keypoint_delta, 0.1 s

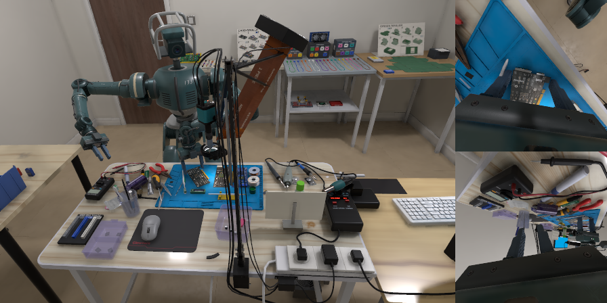R -606 645 1001, 58 53 -62, 57 29 77, 26. L -210 755 1026, 5 99 -10, 88 0 47, 77. Base. Camera 771, -3 54 84, 100 6 0

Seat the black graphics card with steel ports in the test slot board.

L500500499465500482536500519 B500500500
